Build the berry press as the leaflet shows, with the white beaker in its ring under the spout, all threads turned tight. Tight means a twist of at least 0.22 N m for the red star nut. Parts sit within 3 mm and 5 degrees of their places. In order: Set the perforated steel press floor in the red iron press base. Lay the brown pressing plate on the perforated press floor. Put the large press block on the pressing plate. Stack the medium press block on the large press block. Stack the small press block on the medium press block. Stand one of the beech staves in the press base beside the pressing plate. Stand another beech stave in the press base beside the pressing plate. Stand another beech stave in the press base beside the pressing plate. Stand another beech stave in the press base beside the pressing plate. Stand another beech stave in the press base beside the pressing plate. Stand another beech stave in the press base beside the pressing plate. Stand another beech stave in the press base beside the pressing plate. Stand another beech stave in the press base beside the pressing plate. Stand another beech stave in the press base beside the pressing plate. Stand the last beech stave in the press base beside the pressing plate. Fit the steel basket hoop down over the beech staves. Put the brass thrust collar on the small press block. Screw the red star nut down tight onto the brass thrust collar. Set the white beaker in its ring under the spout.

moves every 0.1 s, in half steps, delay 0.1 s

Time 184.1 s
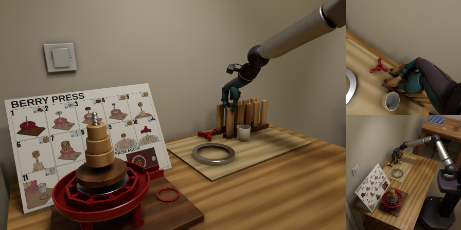C517 R555567489500600499451501587009t515533624i524558625m506558625r490540566l478539559e618475402

Rt502519493i498492496m500492496
R501486497t502519493i499491496m499491496r500500497
R501470497t502518494m499491496r500500497l501501498
R498450496l501501498
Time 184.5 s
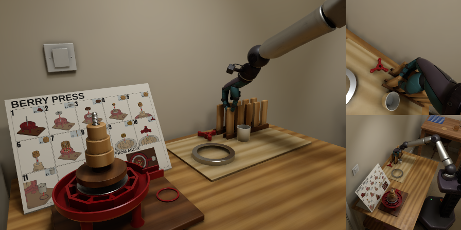C517 R555566489500600499451501587007t515535624i524557625m506557625r490540562l479539556e618474402

R497438493i498491497r500500497l500500498
R481432478r500500497l500500498
R463434458500504500500e483452468
R440438435500506500500r500501498l500501498
